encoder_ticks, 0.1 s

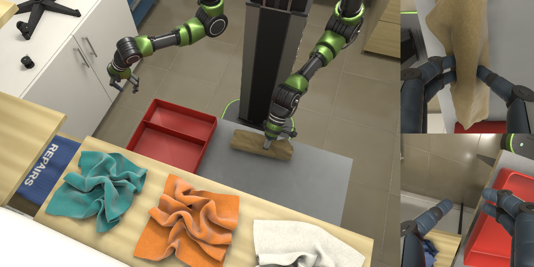R joints 39 -7 108 -20 -66 -149, 371 -498 166, 0 0 -100, -38 93 0, 40, tips 0 -29 145, 12 28 146, -12 28 146. L joints -20 -23 107 -12 -46 -161, 365 134 82, 0 0 -100, 99 -11 0, 22, tips 0 19 144, 12 -21 146, -12 -20 146. Torso joints 796. Base. Camera 951 163 1183, -42 -24 -88, -38 92 -8
2488,1973,3274,1819,1294,358,40,0,-29,145,12,28,146,-12,28,146,1822,1790,3266,1913,1530,214,22,0,19,144,12,-21,146,-12,-20,146,796,0,0,2048

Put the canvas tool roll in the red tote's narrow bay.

2488,1973,3273,1819,1294,357,40,0,-29,145,12,28,146,-12,28,146,1818,1784,3340,1918,1461,207,7,0,3,138,12,-7,142,-12,-7,142,796,0,0,2048
